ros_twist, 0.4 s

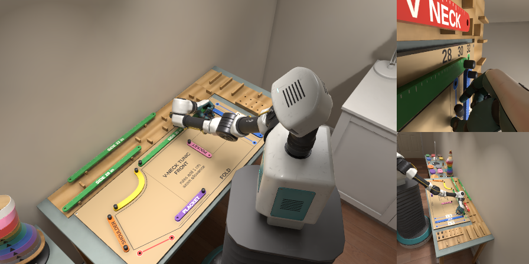R 299 -604 13, -72 5 -69, -6 -100 -1, 15, tips 15 25 124, 15 68 125, 6 43 74, -10 40 66, -22 39 60. Base. Camera 153 589 1248, 12 -65 -75, -98 -18 0

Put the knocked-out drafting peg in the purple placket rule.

twist: {linear: {x: 0.000, y: 0.002, z: 0.000}, angular: {x: 0.00, y: 0.00, z: 0.00}}
gripper: {position: 0.008}
thumb: {thumb_x: 0.001, thumb_y: 0.013, thumb_z: 0.001}
index: {index_x: 0.001, index_y: -0.013, index_z: 0.000}
middle: {middle_x: 0.000, middle_y: 0.000, middle_z: 0.000}
ring: {ring_x: 0.000, ring_y: 0.000, ring_z: 0.000}
little: {little_x: 0.000, little_y: 0.000, little_z: 0.000}
cmd_vel: {linear: {x: 0.000, y: 0.000}, angular: {z: 0.000}}
